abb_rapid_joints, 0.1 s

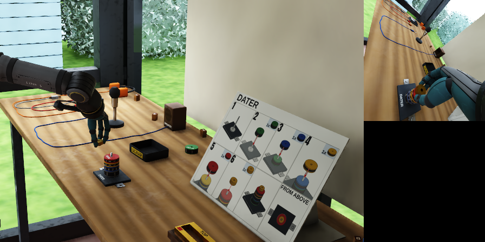R joints 64 15 16 87 33 71 -83, 408 -261 921, 0 0 -100, 90 43 0, 19, tips 13 24 104, 20 56 105, 5 54 105. Torso joints 370. Base. Camera -382 -1380 1459, 67 67 -33, 71 -70 4
MoveAbsJ [64.4,14.9,16.3,86.8,33.3,71.0,-83.2], vmax, fine, tool0;
g_MoveTo 18.9;
Set_thumb [12.8,23.7,104.3];
Set_index [19.6,55.8,105.1];
Set_middle [4.9,54.5,104.6];
Set_torso [370.1];
Set_base [0.0,0.0,0.0];

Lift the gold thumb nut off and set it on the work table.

MoveAbsJ [66.2,5.3,14.4,99.2,36.0,63.9,-78.6], vmax, fine, tool0;
g_MoveTo 3.9;
Set_thumb [12.9,36.6,101.3];
Set_index [19.0,50.7,103.7];
Set_middle [4.9,47.5,102.6];
